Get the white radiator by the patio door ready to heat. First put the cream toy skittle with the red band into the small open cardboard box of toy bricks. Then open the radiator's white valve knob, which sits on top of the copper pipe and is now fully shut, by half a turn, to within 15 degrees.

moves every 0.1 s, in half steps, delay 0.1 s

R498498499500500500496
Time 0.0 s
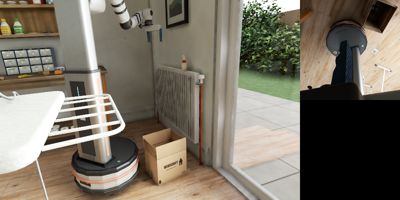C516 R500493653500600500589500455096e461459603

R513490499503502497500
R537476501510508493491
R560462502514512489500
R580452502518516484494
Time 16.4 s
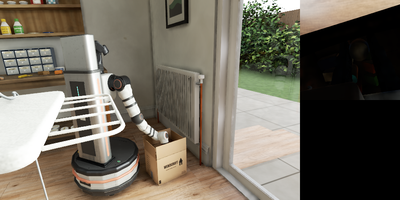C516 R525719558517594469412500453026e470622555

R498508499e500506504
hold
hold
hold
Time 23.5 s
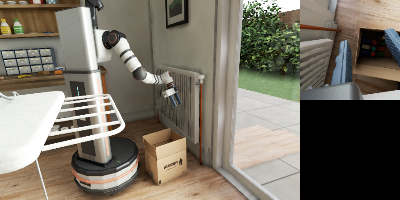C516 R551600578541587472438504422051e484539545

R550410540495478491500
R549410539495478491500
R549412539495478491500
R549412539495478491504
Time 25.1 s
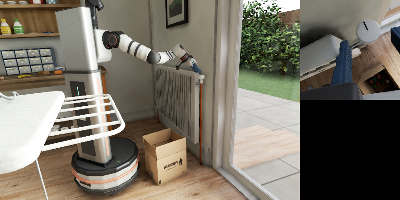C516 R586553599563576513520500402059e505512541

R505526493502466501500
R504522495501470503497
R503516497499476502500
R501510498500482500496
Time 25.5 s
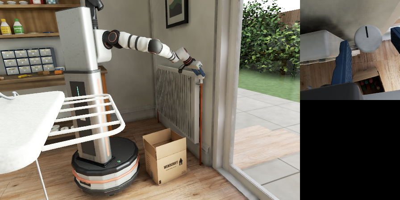C516 R588558598558577529544500410056e508500537

R501508498500484500500
R502508496500486500500
R501508498500486500500
R503506499500486500497
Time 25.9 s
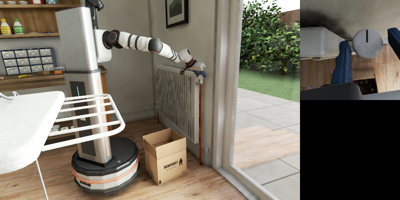C516 R589560598554577536555500417055e507501538

R503506499500486500500
R500506500500488500500
R498502499498492499500
hold
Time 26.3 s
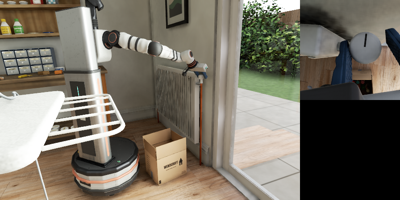C516 R590562598549577541563500423052e507505539

hold
R498498499500502500460
R498498499500500500460
R498498499500500500460
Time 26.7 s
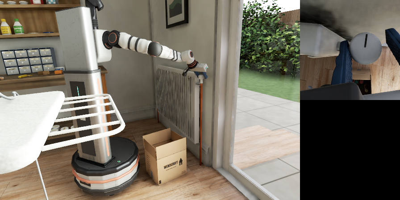C516 R590562598549577541564500423052e507505539

hold
hold
hold
hold
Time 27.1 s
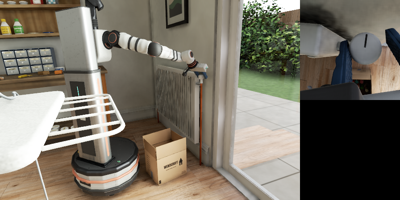C516 R590562598549577541564500423049e507505539

R498498499501500498460
R498498499501500498490
R498498499500500500490
R497498501500500500490
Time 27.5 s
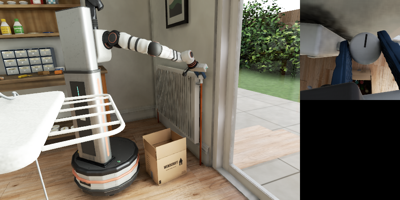C516 R590562598549577541564500423041e507505539

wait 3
R498498499
hold
hold
R500498500500510500500
R502500501500522500500
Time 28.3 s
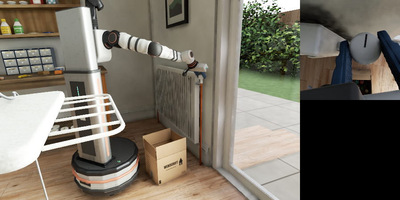C516 R590562598550577540563500422041e507506539

R504500500500536500500
R508500501500546500500
R509500500500552500500
R510500498501556498500
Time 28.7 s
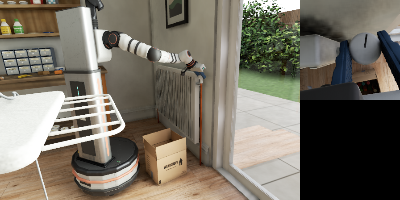C516 R592562598559577524537500407041e504519546

R511500496501558498500
R511500496500558500500
R509500495500556500500
R507500494500552500500
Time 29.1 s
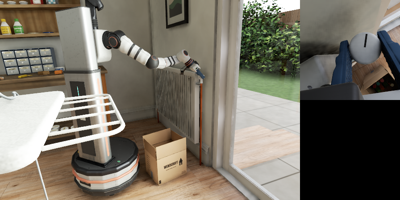C516 R594562598564576496493500400041e501527568

R504500495500542500500
R503500497499530502511
R501500498499516502500
hold
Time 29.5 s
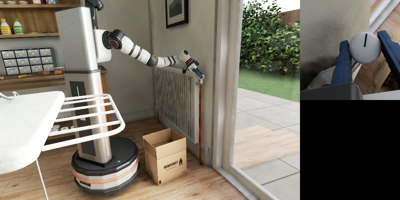C516 R596562596560577478465500406041e501523580

hold
R497498501500496500500
R496498505500484500500
R494498508500470500500
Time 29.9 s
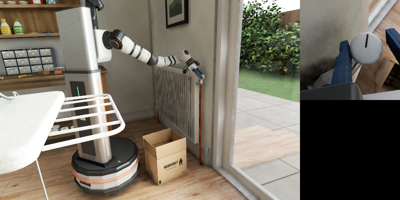C516 R596562597561577479467500406052e501524579

R490498507500454500500
R487498505500438500500
R482498505500430500500
R481496505500428500500
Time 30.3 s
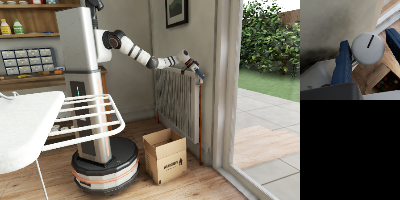C516 R594563598564577503506499400052e502525557

R481498505502428501500
R481498503502434501500
R486496498502448501500
R492496494500464500460
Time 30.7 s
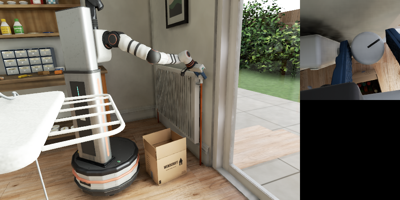C516 R590563599554577535554500416052e506509540

R498496495500482500460
R499496497500496500460
R497496501500500500490
R497496501500502500490
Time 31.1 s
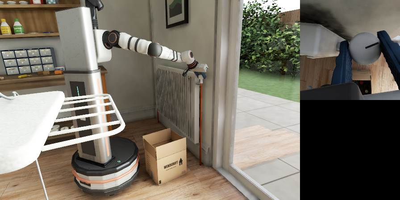C516 R590563598550577541564500423041e507506539

R499496502500510500490
R502496501500520500500
R504498500500534500500
R506498501500546500500
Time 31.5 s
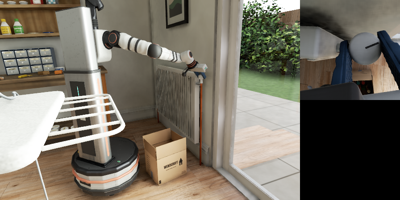C516 R591563598554577535555500416041e505511540

R509498500500554500500
R510498498500558500500
R510498498500558500500
R511498496500556500500
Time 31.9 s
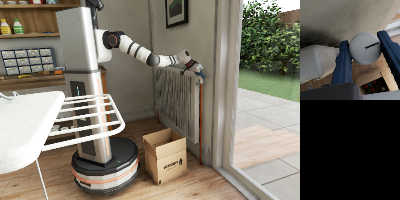C516 R593562598563577510515500401041e502525557

R509498495500556500500
R507498494500554500500
R504498495500542500500
R503498497500530500500
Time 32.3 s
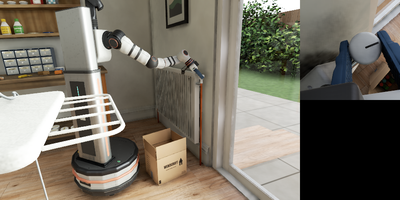C516 R595562597562577484475500403041e501525576

R501496498500516500500
hold
R497496501500502500500
hold
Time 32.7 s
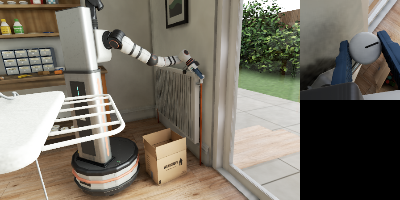C516 R596562596560577478465500406041e501523580

hold
R497496501500500500511
hold
hold
R498498499
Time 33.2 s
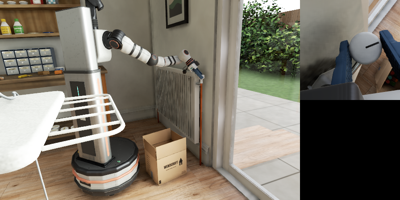C516 R596562597560577478465500406052e501523580

R498500499500498500500
R496498505500486500500
R494498508500470500500
R490498507500452500500
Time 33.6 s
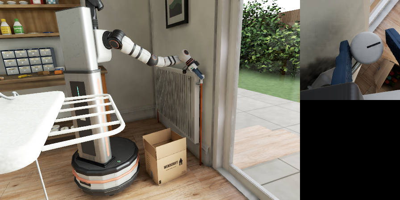C516 R596562598562577482473500404052e501525575

R487498505501438498500
R485498504500432500500
R481498505500428500500
R481498505502428501500
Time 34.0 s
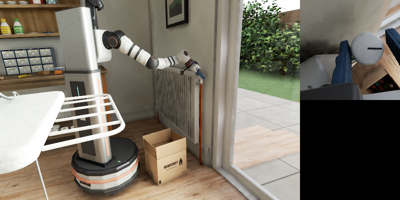C516 R593562599563576512519499402052e503522550

R482498501501434503500
R486496496500448500500
R493494495500464500460
R497494497500482500460
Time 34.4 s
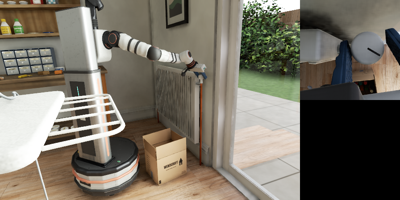C516 R590563599551577538560500420052e506507539

R499496497500496500460
R496498500500500500490
R498498499500502500490
R500498500500510500490
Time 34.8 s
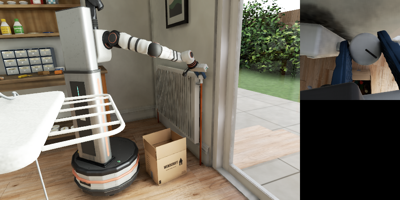C516 R590562598549577541564500423041e507506539

R502498501500522500500
R504498500500536500500
R506498501500546500500
R507498499500552500500
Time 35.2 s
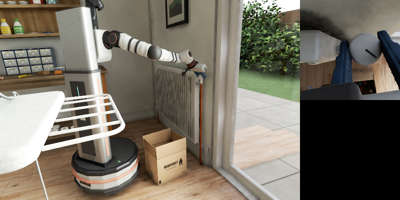C516 R592562598557577529546500411041e504515543

R510498498501556498500
R508498497501558498500
R509498495500558500500
R507498494500556500500
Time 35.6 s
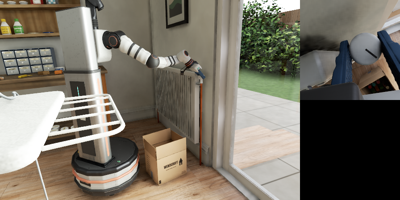C516 R594562598564576503505500400041e501526562

R507498494500552500500
R504498495500542500500
R502498496500530500500
R499498497501516503500
